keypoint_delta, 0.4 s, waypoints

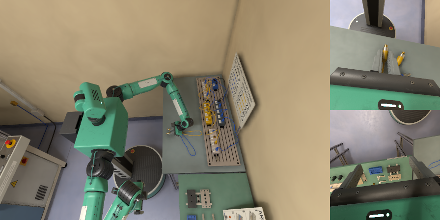R -229 926 96, 0 100 0, 0 0 100, 110. L -111 1262 609, -69 72 -1, -1 0 100, 13. Base. Camera 1298, -10 83 55, 99 12 0

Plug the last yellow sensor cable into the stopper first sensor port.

R500500500 L505335505572546490571546516 B500500500
